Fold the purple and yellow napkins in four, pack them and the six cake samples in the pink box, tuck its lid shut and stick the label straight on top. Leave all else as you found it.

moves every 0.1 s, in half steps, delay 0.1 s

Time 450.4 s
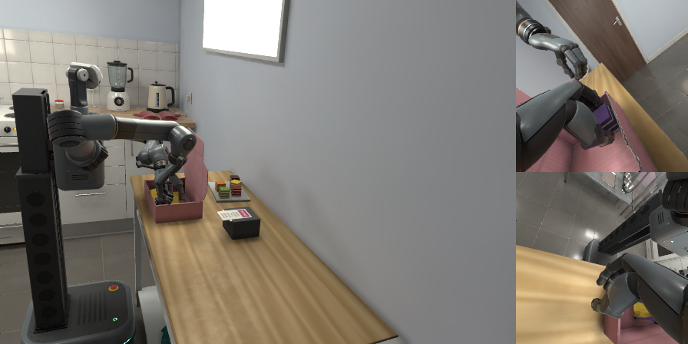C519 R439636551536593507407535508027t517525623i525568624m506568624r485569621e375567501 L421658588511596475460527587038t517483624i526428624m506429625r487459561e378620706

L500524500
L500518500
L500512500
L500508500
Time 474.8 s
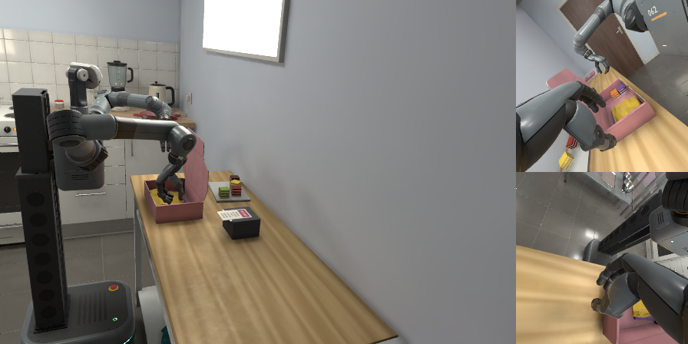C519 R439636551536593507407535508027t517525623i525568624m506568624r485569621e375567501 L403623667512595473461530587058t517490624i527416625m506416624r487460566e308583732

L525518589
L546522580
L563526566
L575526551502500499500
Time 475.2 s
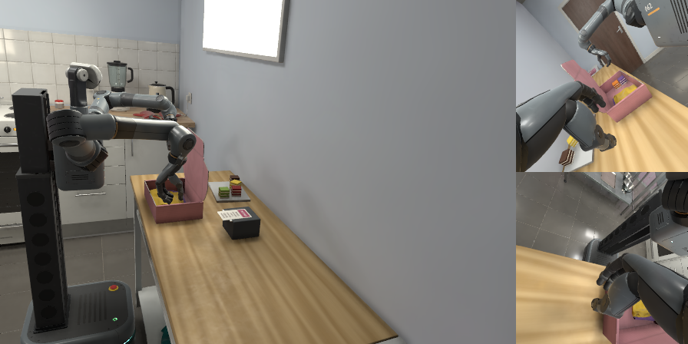C519 R439636551536593507407535508027t517525623i525568624m506568624r485569621e375567501 L407626686512595472461530587058t517490624i527416625m506416624r487460566e309585733

L583524531502500496500e573538512
L588522516504502492500e583534505
L591522500504502492500e581536499
L591522485504502492500e584532492
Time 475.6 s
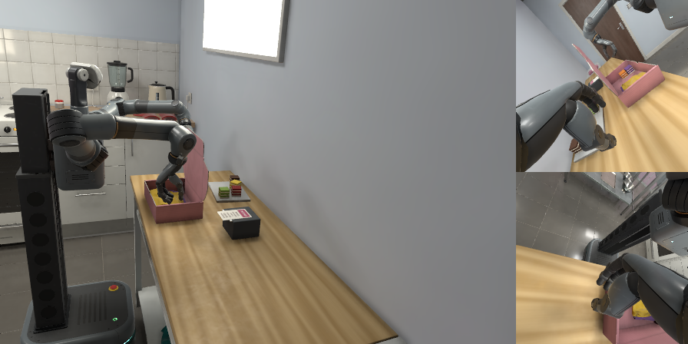C519 R439636551536593507407535508027t517525623i525568624m506568624r485569621e375567501 L425632694513595473463530588058t517490624i527416625m506416624r487460566e326594736

L587522471503502491500
L583522462505500489500
L579522452505500489500
L574524446503500491500
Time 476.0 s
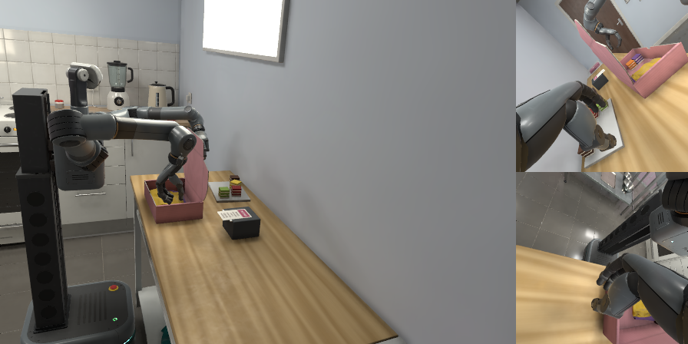C519 R439636551536593507407535508027t517525623i525568624m506568624r485569621e375567501 L444637689518595476466529589058t517490624i527416625m506416624r487460566e343601733

L569524437502500489500e560512475
L563522432504500488500
L557520426503500491500
L552520422503500493500
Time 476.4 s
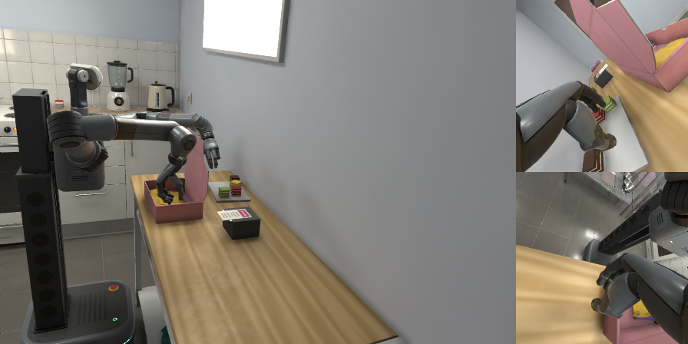C519 R439636551536593507407535508027t517525623i525568624m506568624r485569621e375568501 L459643677524595478468529590058t517490624i527416625m506416624r487460566e357605727

L547520423
L541518425e545504463
Re502494499 L534514432e542500465
L529514440e536502467
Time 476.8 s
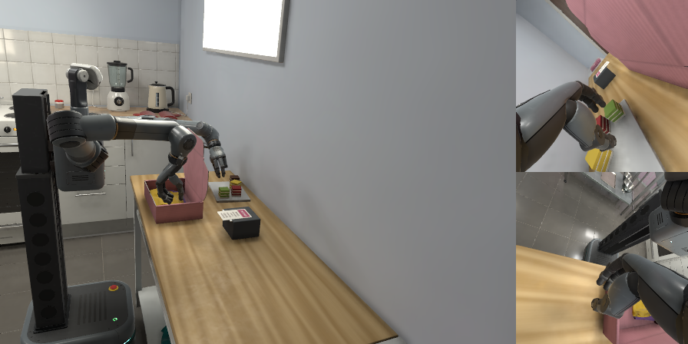C519 R439636551536593507407535508027t517525623i525568624m506568624r485569621e375566501 L470648660526594479469528591058t517490624i527416625m506416624r487460566e369608718

L524514450
L520508458
L514508467
L512504475
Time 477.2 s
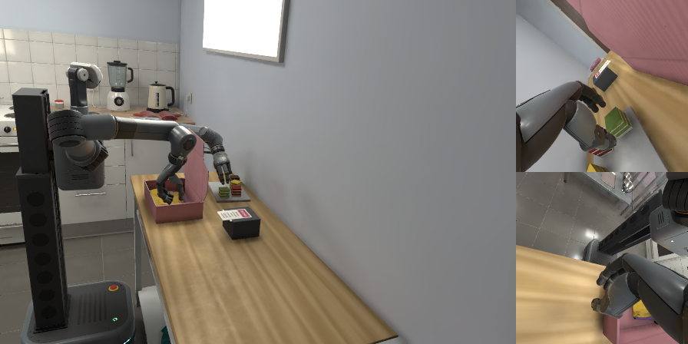C519 R439636551536593507407535508027t517525623i525568624m506568624r485569621e375567501 L475651649526594480469528591058t517490624i527416625m506416624r487460566e376608712

L507502488
L502500496
hold
hold
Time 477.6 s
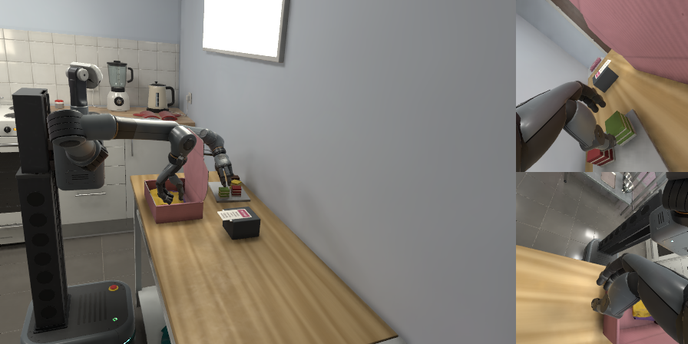C519 R439636551536593507407535508027t517525623i525568624m506568624r485569621e375567501 L477652646527594480469528591058t517490624i527416625m506416624r487460566e378609709

L502510499
L502522496
L504532495
L505536497
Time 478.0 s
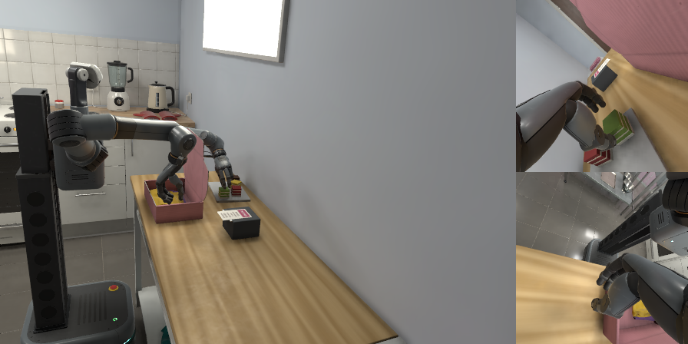C519 R439636551536593507407535508027t517525623i525568624m506568624r485569621e375567501 L478655645527594480469528591058t517490624i527416625m506416624r487460566e378610709

L502532499
L500526500e499508498
L499520498e503502498
L499512498
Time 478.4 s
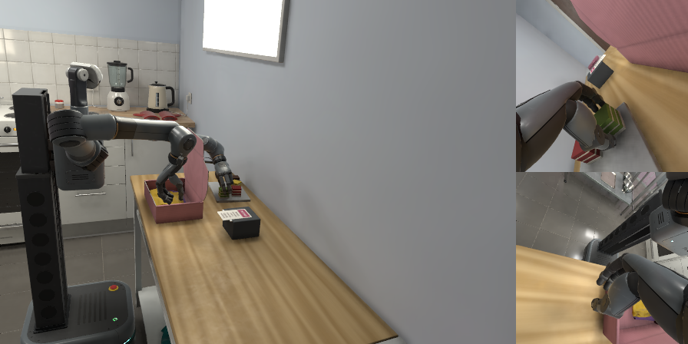C519 R439636551536593507407535508027t517525623i525568624m506568624r485569621e375567501 L478661645527594480469528591058t517490624i527416625m506416624r487460566e378613707

L500504500
hold
L500504500
Lt500497500i500502500m500503500
Lt500495500i500505500m500505500
hold
Lt501495500i500505500m500505500
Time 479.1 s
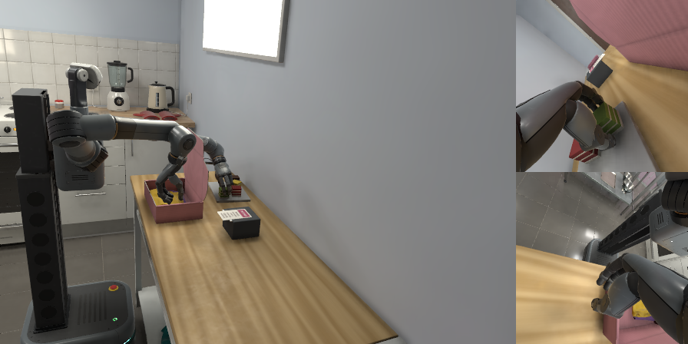C519 R439636551536593507407535508027t517525623i525568624m506568624r485569621e375567501 L478662645527594480469528591054t516489624i527418625m506418624r487460566e379613707

Lt501496500i500505500m500505500
Lt501496500i500505500m500505500
Lt500496500i499505500m500505500
Lt500501500i499505500m500499500
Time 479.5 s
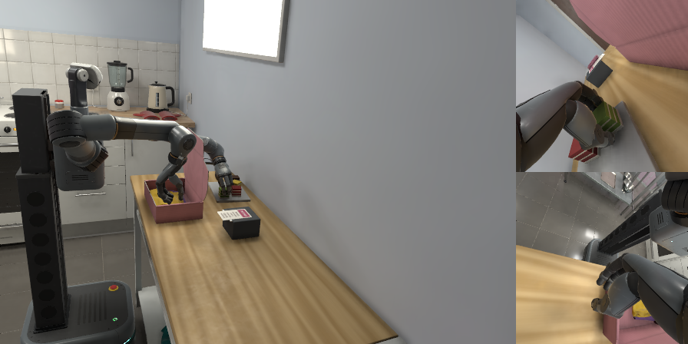C519 R439636551536593507407535508027t517525623i525568624m506568624r485569621e375567501 L478662645527594480469528591044t516485624i526425625m506424625r487460566e379614707

Lt501497500i500502500m500501500
Lt501496500r500500498
Lt501494499i500501499m500503499r500500497
Li500502499
Lr500500497
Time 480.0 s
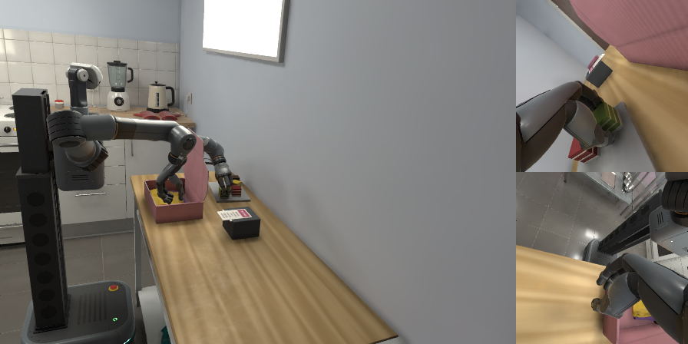C519 R439636551536593507407535508027t517525623i525568624m506568624r485569621e375567501 L478662645527594480469528591042t516484624i526426625m506425624r487460564e379614707

hold
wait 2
L500492500
L498484501
L498472504
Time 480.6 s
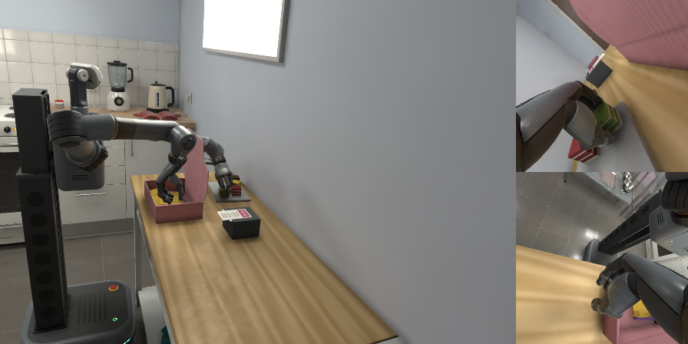C519 R439636551536593507407535508027t517525623i525568624m506568624r485569621e375567501 L478662645527594480469528591041t517483623i526426624m506425624r487460562e379614707

L496462505
L495454511
L492450520
L481454537
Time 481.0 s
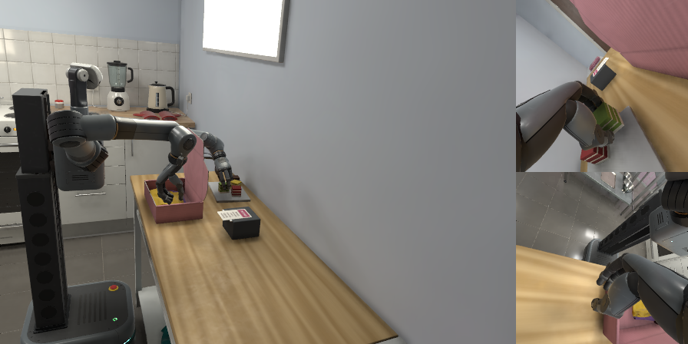C519 R439636551536593507407535508027t517525623i525568624m506568624r485569621e375567501 L477654646527594480469528591040t517482623i526426624m506426624r487460562e378610709

L473462557e465482538
L465474574e455486544
L460484584e451492545
L457488587e445498544
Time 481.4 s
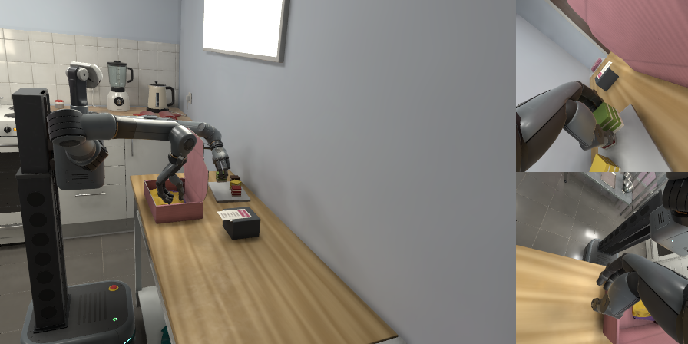C519 R439636551536593507407535508027t517525623i525568624m506568624r485569621e375566501 L472646657527594480469529591040t517482623i526426624m506426624r487460562e371607717

L454486583e443498540
L451484581e445490537
L447478579e441486534
L441472573e436484533
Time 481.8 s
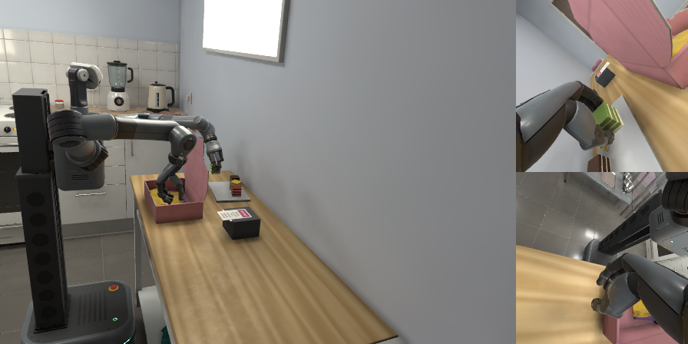C519 R439636551536593507407535508027t517525623i525568624m506568624r485569621e375567501 L462643676527594479469529591040t517482623i526426624m506426624r487460562e358605726

L433470566e432484531
L428472558t499497500i500502500m500501500r500499499e431482527
L422474549498500504500e426476523
Re500498500 L416476539497496507500
